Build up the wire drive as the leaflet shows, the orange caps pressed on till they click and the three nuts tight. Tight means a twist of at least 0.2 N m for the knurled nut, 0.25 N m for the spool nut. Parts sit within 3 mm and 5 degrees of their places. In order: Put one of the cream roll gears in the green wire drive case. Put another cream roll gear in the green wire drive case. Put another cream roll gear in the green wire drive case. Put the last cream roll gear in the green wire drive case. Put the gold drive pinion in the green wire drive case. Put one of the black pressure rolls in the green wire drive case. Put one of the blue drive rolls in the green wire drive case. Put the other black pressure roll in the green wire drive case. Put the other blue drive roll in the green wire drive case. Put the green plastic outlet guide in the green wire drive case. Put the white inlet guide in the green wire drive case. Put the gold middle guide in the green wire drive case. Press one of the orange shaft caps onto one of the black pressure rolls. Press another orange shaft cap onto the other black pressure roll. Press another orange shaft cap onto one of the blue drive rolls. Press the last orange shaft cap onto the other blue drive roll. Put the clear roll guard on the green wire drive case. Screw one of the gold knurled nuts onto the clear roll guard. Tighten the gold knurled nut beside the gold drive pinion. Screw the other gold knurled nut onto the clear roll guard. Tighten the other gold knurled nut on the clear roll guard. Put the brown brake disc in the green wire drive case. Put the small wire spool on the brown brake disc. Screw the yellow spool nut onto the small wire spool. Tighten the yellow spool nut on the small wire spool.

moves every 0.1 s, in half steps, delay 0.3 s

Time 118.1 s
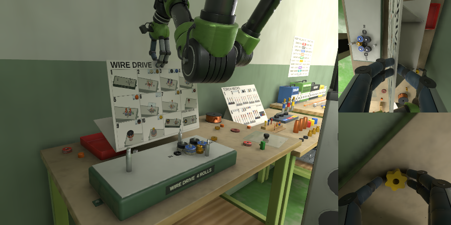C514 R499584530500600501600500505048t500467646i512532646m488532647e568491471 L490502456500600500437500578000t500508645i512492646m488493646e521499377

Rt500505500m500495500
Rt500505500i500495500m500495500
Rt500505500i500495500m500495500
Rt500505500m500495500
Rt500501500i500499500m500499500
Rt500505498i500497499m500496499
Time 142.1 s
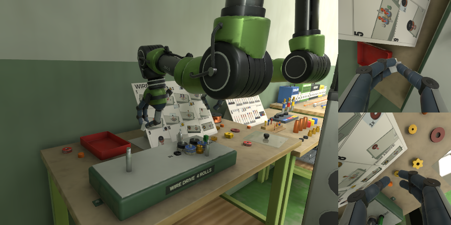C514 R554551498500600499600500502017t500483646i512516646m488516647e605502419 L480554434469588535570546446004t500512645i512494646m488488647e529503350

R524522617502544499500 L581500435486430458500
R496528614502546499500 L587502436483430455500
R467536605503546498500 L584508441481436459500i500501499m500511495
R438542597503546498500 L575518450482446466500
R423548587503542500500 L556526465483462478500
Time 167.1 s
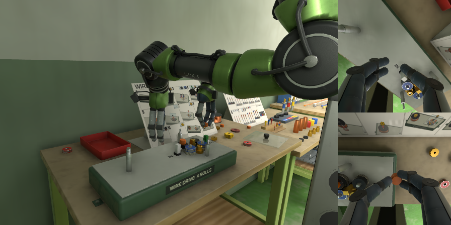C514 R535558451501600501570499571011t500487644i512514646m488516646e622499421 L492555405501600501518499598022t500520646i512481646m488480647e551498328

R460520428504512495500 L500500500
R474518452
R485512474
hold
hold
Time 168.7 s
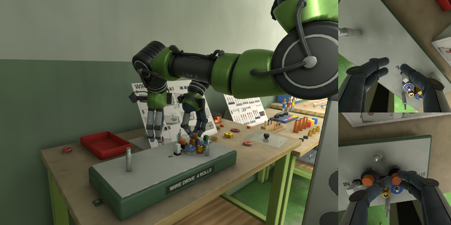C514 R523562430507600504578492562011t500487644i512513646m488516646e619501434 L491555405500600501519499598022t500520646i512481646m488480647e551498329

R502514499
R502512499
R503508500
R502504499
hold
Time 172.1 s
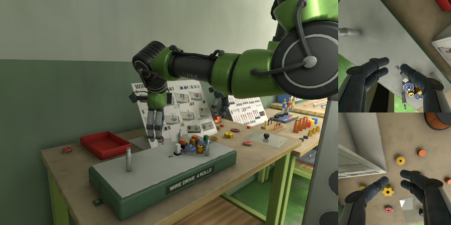C514 R569565519499600500578501562023t500480645i512519646m488519646e597503445 L491555405500600501519499598022t500520646i512481646m488480647e551498329

R521518537
hold
hold
hold
hold
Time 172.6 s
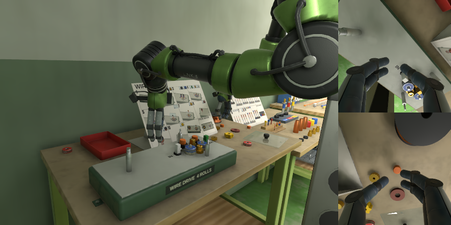C514 R578573536500600500578500562023t500480645i512519646m488519646e597499463 L491555405500600501519499598022t500520646i512481646m488480647e551498329

hold
hold
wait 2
R499520496t500498500i500502500m500503500
R499540496
R499554496500498500500t500498500
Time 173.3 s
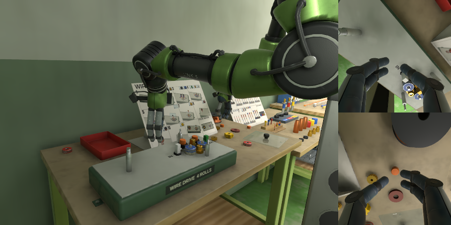C514 R578574537500600500578500562023t500480645i512519646m488519646e597499463 L491555405500600501519499598022t500520646i512481646m488480647e551498329

R500550497
R500540497i500501500
R500528497
R500516497
hold
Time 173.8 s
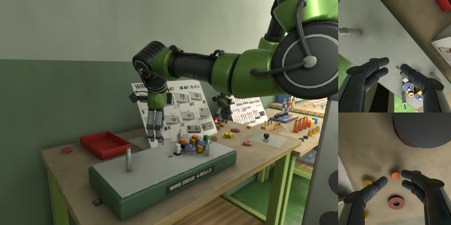C514 R578581537500600500578500563027t500478645i512521646m488521646e597498466 L491555405500600501519499598022t500520646i512481646m488480647e551498329

hold
hold
hold
R500498497503500498500
R500496497504500495500
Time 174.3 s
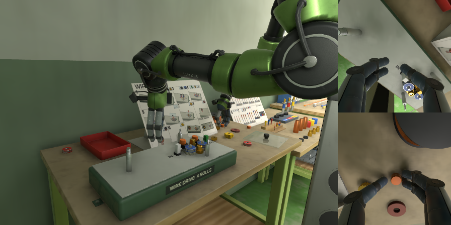C514 R578585537500600500578500563027t500478645i512522646m488522646e597498467 L491555405500600501519499598022t500520646i512481646m488480647e551498329

R500494497504500495500t500499501
hold
hold
hold
hold
Rt500506499i500495500m500495500
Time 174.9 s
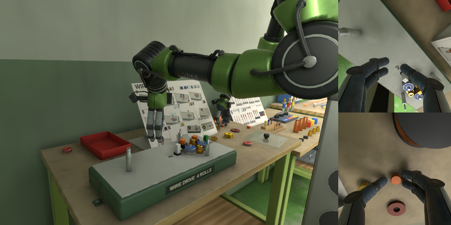C514 R578585536503600502578497563028t500477646i512522646m488522646e596498466 L491555405500600501519499598022t500520646i512481646m488480647e551498329

hold
Rt500506499
Rt500505500i500495500m500495500
Rt500504500i500495500m500495500
Rt500504500m500495500
Rt500503499i500498499m500498499
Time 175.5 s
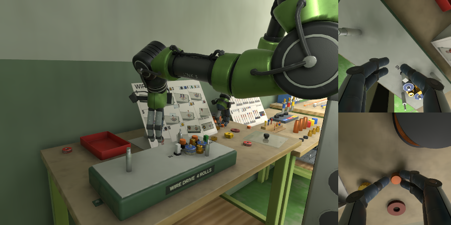C514 R578584536503600502578497563019t500482645i512518646m488518646e596498466 L491555405500600501519499598022t500520646i512481646m488480647e551498329

Rt500511495i500493497m500493497
Rt500518491i500487494m500487494
Rt500519491i500485494m500485494
R497490490i500484494m500485494
R492472476498500504500
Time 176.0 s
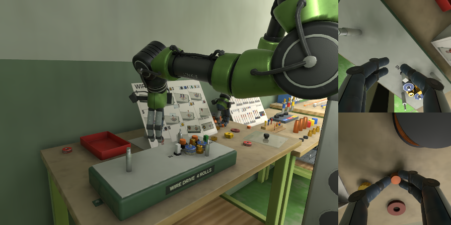C514 R578584536503600502578497563013t500485645i512515646m488515646e596498466 L491555405500600501519499598022t500520646i512481646m488480647e551498329

R481450452496500505500m500485494
R470432425
R462422404
R456418390
R454420384
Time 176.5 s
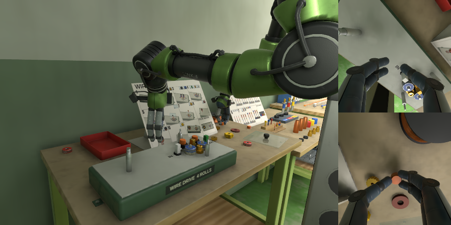C514 R576580532501600501578499563011t500486644i512515646m488514646e597500461 L491555405500600501519499598022t500520646i512481646m488480647e551498329

R451426379
R450436375
R449448370
R448460369
R447470367
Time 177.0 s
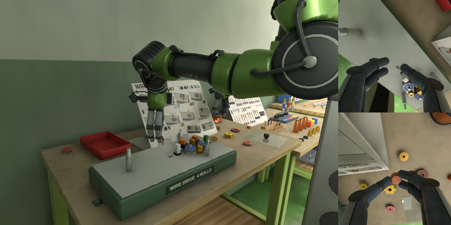C514 R566564510501600501578499563011t500486644i512515646m488514646e598503439 L491555405500600501519499598022t500520646i512481646m488480647e551498329

R445480366
R447490364
R446498363
R446502363
R444504364
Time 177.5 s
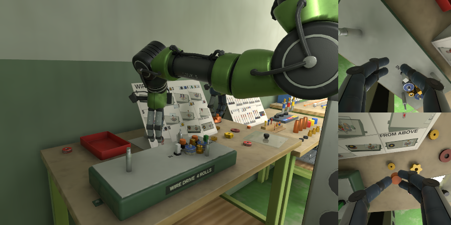C514 R555557483501600501578499563011t500486644i512515646m488514646e606502419 L491555405500600501519499598022t500520646i512481646m488480647e551498329

R445504366
R445506366500502503500
R444508364500502500500
R445510366503500498500
R445510368505500496500
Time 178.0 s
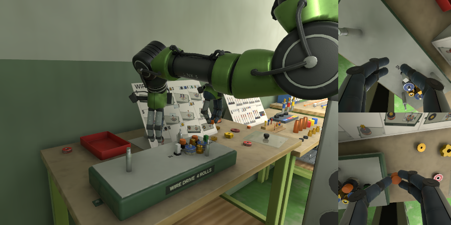C514 R543557455502600501578498563011t500486644i512515646m488514646e624497415 L491555405500600501519499598022t500520646i512481646m488480647e551498329

R450512382505500496500
R458514402503500498500
R471514432502500496500t500516493i500484493
R484510462
hold
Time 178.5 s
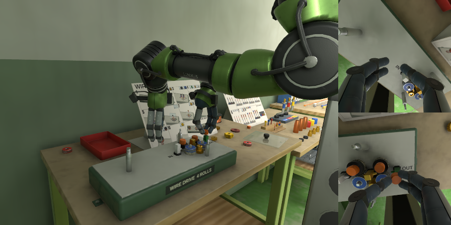C514 R532559429505600504578494562011t500486644i512515646m488514646e630498432 L491555405500600501519499598022t500520646i512481646m488480647e551498329

R498500494
hold
hold
Rt500518492i500482492m500483493
R502502499498500501500t500519491i500481491m500482492
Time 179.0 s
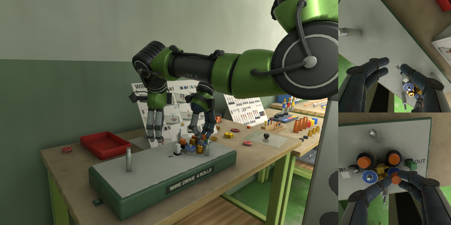C514 R529560423506600505578492562011t500486644i512515646m488514646e625499437 L491555405500600501519499598022t500520646i512481646m488480647e551498329

R503504500t500520491
R503508500498500501500
R503510500
R502514499
R502514499
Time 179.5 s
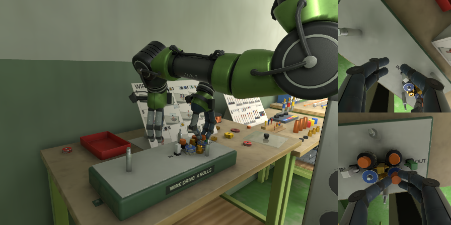C514 R529561423506600504578493562011t500486644i512514646m488514646e625499437 L491555405500600501519499598022t500520646i512481646m488480647e551498329

R500514500
R500514500
R500514500
R502512499
R502508499
